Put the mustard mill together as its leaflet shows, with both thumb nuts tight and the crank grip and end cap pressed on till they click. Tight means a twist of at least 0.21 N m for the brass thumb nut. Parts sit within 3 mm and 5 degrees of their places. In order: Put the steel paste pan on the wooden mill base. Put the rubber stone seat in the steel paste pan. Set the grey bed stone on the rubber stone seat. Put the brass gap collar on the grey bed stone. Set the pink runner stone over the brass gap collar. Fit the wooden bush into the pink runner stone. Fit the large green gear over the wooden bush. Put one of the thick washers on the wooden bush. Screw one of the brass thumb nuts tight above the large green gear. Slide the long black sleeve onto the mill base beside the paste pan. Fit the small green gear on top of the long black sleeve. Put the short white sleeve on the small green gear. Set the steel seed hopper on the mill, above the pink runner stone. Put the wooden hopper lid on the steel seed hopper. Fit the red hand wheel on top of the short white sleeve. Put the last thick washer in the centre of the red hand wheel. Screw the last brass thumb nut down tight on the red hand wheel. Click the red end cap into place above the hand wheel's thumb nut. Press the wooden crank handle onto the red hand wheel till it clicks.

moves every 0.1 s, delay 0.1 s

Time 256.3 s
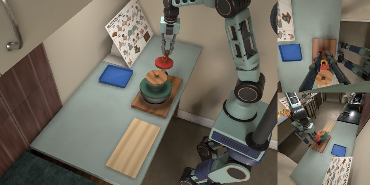C546 R537709530500600500599500488022e579605461

R500509499
R500508499
R500507499
hold
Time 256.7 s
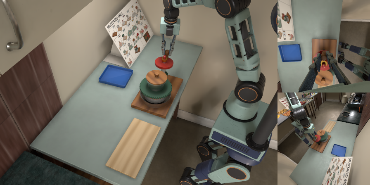C546 R537710530500600500599501488022e579605461

hold
R500500499
R500495499
R500495499
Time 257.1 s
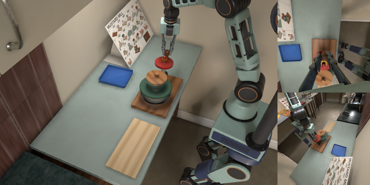C546 R537709530500600500599500488022e580605461

hold
hold
hold
hold
R500495500
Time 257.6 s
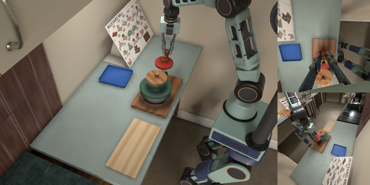C546 R537708530500600500599500488022e580605461

R500490500
R500488500
R500490500
R500494500
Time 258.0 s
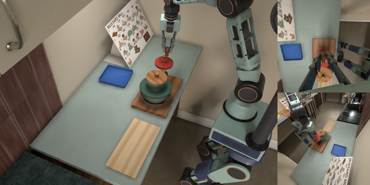C546 R537704530500600500599500488022e581604460

hold
hold
hold
R500494500
R500488500
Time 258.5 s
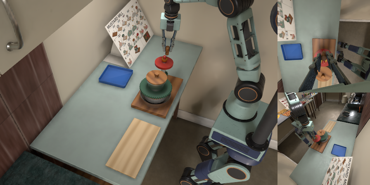C546 R538703530500600500599500488022e582604460

R500479500
R500474501499500501500
R500477501
R500484501
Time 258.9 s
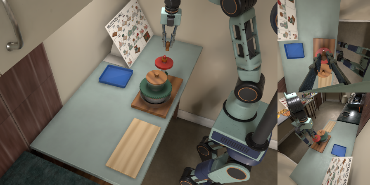C546 R537694530499600500599501488022e584603459

R500492500
R500496500
hold
hold
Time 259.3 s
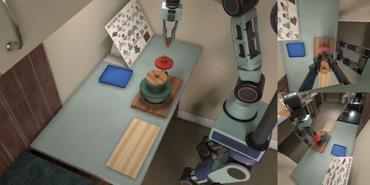C546 R537690530499600499599501488022e585602459

hold
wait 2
R500508500
R500516500
R500525500
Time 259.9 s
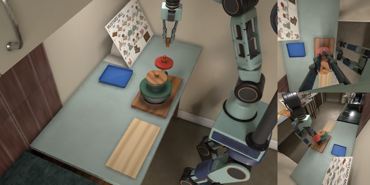C546 R537693530499600499599501488022e584603459

R500530499
R500526499
R500518500
R500514500
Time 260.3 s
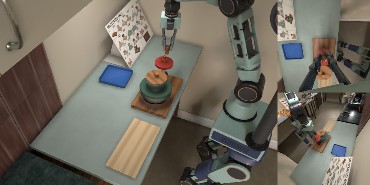C546 R537704530499600499599501488022e581604461

R500512500
R500511500
R500509499
R500508500
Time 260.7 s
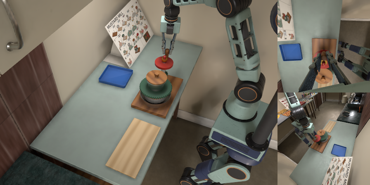C546 R538709530499600499599501487022e580605462

R500507500
R500508499
R500509499
hold
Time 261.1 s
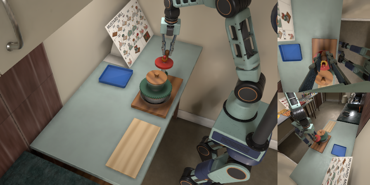C546 R538710530499600500599501487022e580605462

R500507499
hold
hold
R500500499
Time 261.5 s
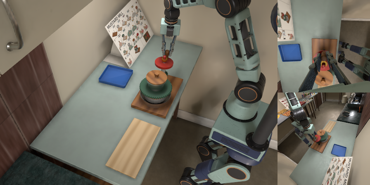C546 R538711530499600500599501488022e580605462

R500495499
R500495499
R500497500
hold
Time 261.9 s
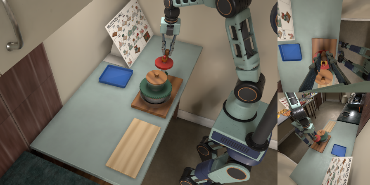C546 R538709530499600499599501488022e580605461

hold
hold
R500499500
R500498500
hold
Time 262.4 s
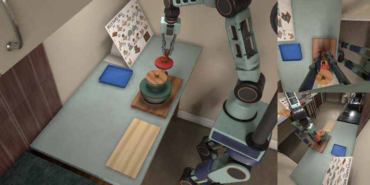C546 R538709530499600499599501488022e580605461

hold
hold
R500500500500500500512
hold
hold
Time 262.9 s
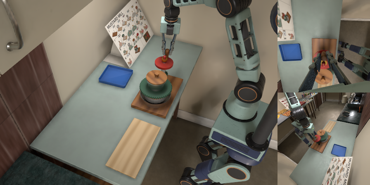C546 R538709530499600499599501488031e580605461

hold
hold
hold
R500493500
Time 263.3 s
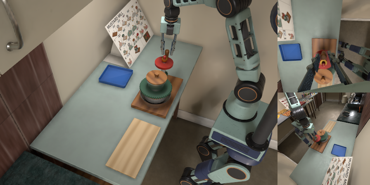C546 R538709530499600499599501488034e580605461

R500486500
R500484501
R501485501
R500491500
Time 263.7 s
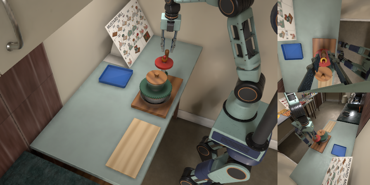C546 R538703530499600499599501488034e582604460

R500497500
hold
hold
R500500500500500500466
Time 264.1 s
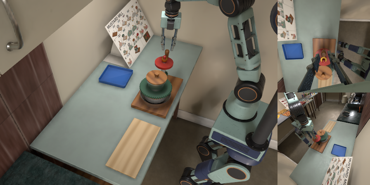C546 R538702530499600499599501488034e582604460

hold
hold
hold
hold
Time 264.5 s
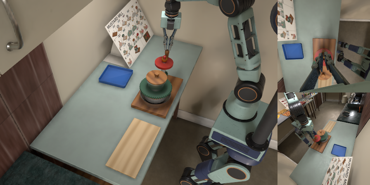C546 R538702530499600499599501488000e582604460

hold
hold
hold
R500503500
R500505500
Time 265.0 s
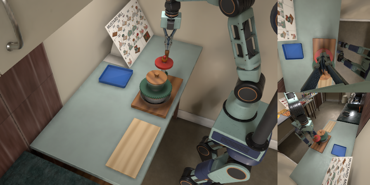C546 R538702530499600499599501488000e582604460

R500507500
R500507500
R500507500
R500508499
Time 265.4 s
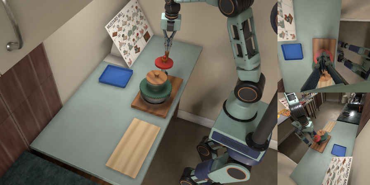C546 R538704531499600500599501488000e582604461

R500511499
R500512499
R499512498
R499512498
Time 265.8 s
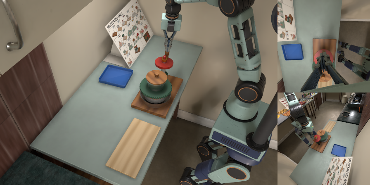C546 R538705531498600500599502487000e582604461

hold
hold
R499507498
R499501498
R499496498
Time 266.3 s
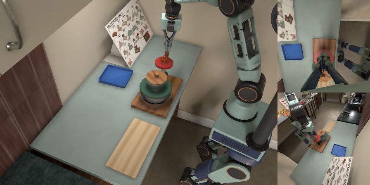C546 R538704531499600500599501488000e582604461

R500491499
R501492500
hold
hold
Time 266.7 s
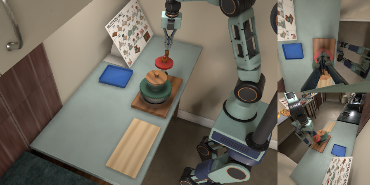C546 R538702530499600499599501488000e583603460

R499500500500500500534
hold
hold
hold
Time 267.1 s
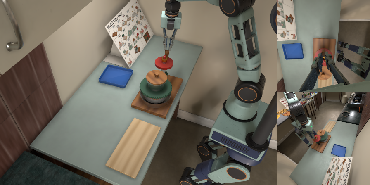C546 R538702530499600499599501488025e583603460

hold
hold
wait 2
R500508500
R501515501
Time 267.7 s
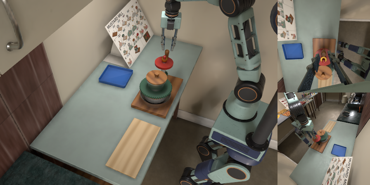C546 R538702530499600499599501488034e582604460

R501517501
R500514500
R500509500
hold
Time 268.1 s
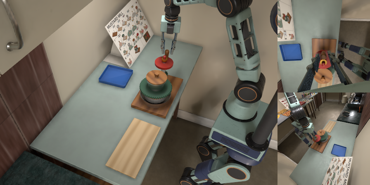C546 R538709530499600499599501488034e580605462

R500501500
R500500500500500500466
hold
hold
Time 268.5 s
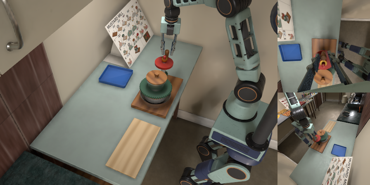C546 R538709531499600499599501488030e580605462

hold
hold
hold
hold
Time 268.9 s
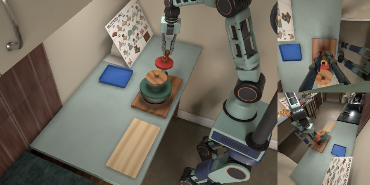C546 R538709531499600499599501488022e580605462

hold
R500498500
R500496500
R500496500
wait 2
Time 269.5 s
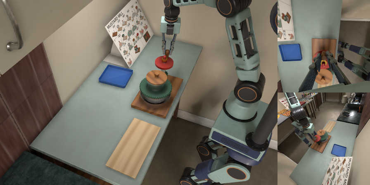C546 R538709530499600499599501488022e580605462

R500499500
R500501500500500501512
hold
hold
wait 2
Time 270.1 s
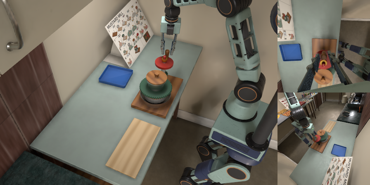C546 R538709531498600499599501488034e581605462

hold
R501495500
R501487500500500500540
R500478500500500500540
R500471500500500500540
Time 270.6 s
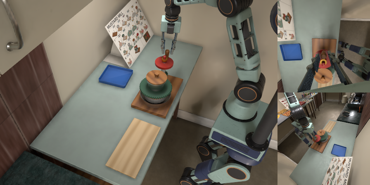C546 R538705531498600499599502488040e582604461

R500468500500500500540
R500467500500500499540
R500467500500500499540
R500470500500500500540
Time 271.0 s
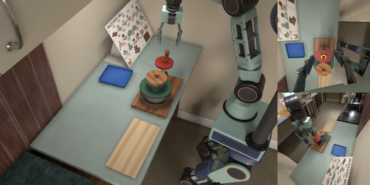C546 R538691531499600500599501488094e586602459

R500476500499500500538
R500484500
R500493500500500500500
hold
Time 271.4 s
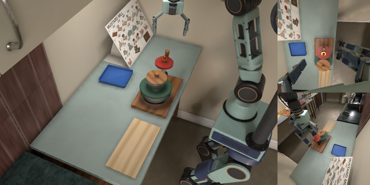C546 R538682531499600499599501488138e587601458

hold
hold
hold
hold
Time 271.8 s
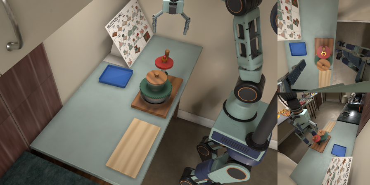C546 R538681531499600499599501488138e587601458

hold
hold
hold
hold
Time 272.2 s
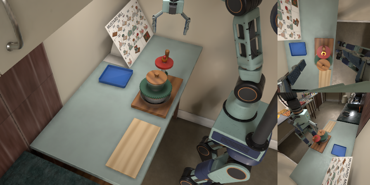C546 R538681530499600499599501488138e587601458

hold
hold
hold
hold
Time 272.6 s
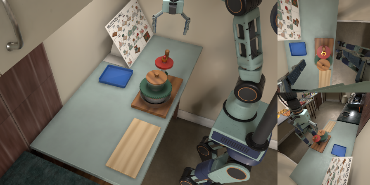C546 R538681530499600499599501488138e587601458

done
